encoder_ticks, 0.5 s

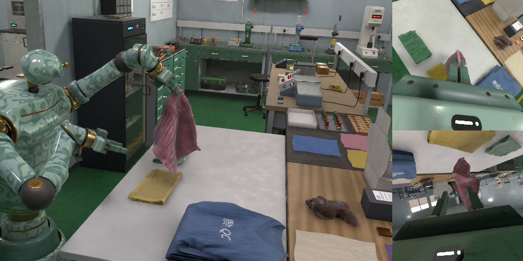R joints 82 33 -72 143 55 -91 90, 442 12 1037, 67 61 -42, -68 74 0, 43. L joints 138 19 -97 78 131 -140 -33, 603 188 1230, 50 50 -71, 71 -71 0, 3. Torso joints 248. Base. Camera 974 -1239 1599, -18 92 -34, 98 21 5
2980,2420,1230,3680,2670,1014,3070,43,3619,2264,944,2938,3539,451,1670,3,248,0,0,2048

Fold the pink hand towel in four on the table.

2971,2462,1235,3678,2644,1079,3004,43,3594,2282,998,2982,3497,473,1614,0,248,0,0,2048
